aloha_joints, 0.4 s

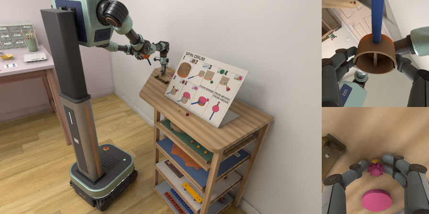R joints 43 -7 42 -5 -85 -20, 623 -171 924, 0 0 -100, 90 43 0, 27, tips 0 -23 145, 12 22 146, -12 22 146. L joints 38 -11 36 84 -106 131, 487 -85 1110, -40 -91 12, 78 -27 56, 65, tips 0 42 145, 12 -40 146, -12 -41 146. Torso joints 879. Base. Camera -704 -1050 1544, 71 48 -52, 57 -82 3
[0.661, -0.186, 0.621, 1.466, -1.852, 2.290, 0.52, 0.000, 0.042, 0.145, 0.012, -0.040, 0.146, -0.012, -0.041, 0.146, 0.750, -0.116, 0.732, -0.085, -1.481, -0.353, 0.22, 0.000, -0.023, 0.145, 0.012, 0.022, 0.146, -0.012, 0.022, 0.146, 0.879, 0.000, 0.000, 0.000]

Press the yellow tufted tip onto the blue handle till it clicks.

[0.665, -0.185, 0.615, 1.466, -1.852, 2.288, 0.40, 0.000, 0.019, 0.141, 0.012, -0.025, 0.145, -0.012, -0.025, 0.143, 0.754, -0.115, 0.719, -0.085, -1.475, -0.352, 0.06, 0.000, -0.010, 0.142, 0.012, 0.010, 0.145, -0.012, 0.010, 0.145, 0.879, 0.000, 0.000, 0.000]
